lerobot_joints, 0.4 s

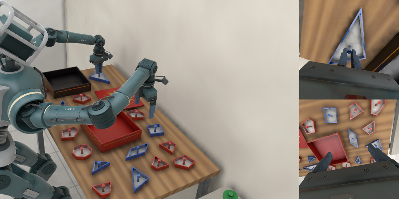R joints 118 51 -101 80 -75 104 -151, 499 -334 241, 0 1 -100, 0 -100 -1, 110. L joints 100 34 -123 47 -65 77 -68, 607 370 42, 0 -1 -100, -97 -25 0, 13. Torso joints 300. Base. Camera -200 -1360 1103, 48 68 -55, 85 -52 9
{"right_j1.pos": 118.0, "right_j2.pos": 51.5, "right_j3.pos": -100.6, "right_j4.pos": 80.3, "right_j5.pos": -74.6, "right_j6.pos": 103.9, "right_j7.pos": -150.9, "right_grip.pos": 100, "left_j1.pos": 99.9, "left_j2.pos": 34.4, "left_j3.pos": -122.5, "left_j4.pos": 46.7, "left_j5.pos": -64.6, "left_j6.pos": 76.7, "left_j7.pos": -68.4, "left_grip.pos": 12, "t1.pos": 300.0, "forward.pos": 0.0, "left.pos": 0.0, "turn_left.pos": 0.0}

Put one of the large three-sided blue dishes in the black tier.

{"right_j1.pos": 118.1, "right_j2.pos": 51.6, "right_j3.pos": -100.6, "right_j4.pos": 80.5, "right_j5.pos": -74.6, "right_j6.pos": 103.9, "right_j7.pos": -150.8, "right_grip.pos": 100, "left_j1.pos": 105.8, "left_j2.pos": 37.2, "left_j3.pos": -122.4, "left_j4.pos": 52.7, "left_j5.pos": -65.6, "left_j6.pos": 80.2, "left_j7.pos": -65.6, "left_grip.pos": 0, "t1.pos": 300.1, "forward.pos": 0.0, "left.pos": 0.0, "turn_left.pos": 0.0}
